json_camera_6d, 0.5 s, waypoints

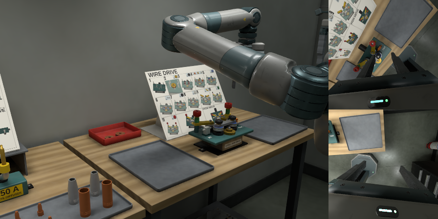R 697 -204 1331, -1 96 28, 89 -12 44, 128. L 311 -95 1257, -1 96 29, 99 5 -11, 60. Base. Camera 499, 1 -96 -29
{"right": {"position": [0.697, -0.204, 1.331], "rotation": [-0.458, -0.257, 0.851, 0.889, -0.121, 0.442], "gripper": 0.128}, "left": {"position": [0.311, -0.095, 1.257], "rotation": [0.120, -0.287, 0.950, 0.993, 0.047, -0.111], "gripper": 0.060}, "base": [0.000, 0.000, 0.000]}

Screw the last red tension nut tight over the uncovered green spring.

{"right": {"position": [0.696, -0.204, 1.330], "rotation": [-0.458, -0.258, 0.851, 0.889, -0.122, 0.442], "gripper": 0.128}, "left": {"position": [0.329, -0.092, 1.234], "rotation": [0.115, -0.282, 0.953, 0.993, 0.043, -0.107], "gripper": 0.060}, "base": [0.000, 0.000, 0.000]}
